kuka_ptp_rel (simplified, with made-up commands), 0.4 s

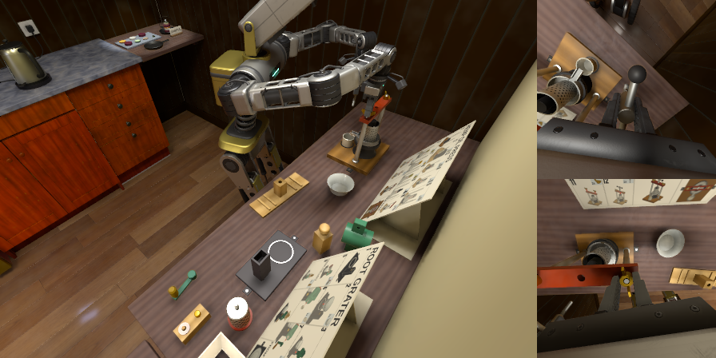R joints 106 4 -96 71 -74 91 75, 471 32 277, 0 0 -100, -16 -99 0, 22. L joints 86 63 -76 113 -88 100 -122, 400 272 232, 0 0 -100, -14 99 0, 23. Torso joints 442. Base. Camera 452 -929 846, -27 64 -72, 94 35 -4

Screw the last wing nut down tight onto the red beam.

R: PTP_REL {A1 0.64, A2 0.08, A3 -1.07, A4 -0.02, A5 0.97, A6 -0.94, A7 16.72}
R: GRIP(14.1)
L: PTP_REL {A1 -0.01, A2 -0.03, A3 -0.01, A4 -0.05, A5 -0.01, A6 0.00, A7 -0.03}
L: GRIP(12.7)
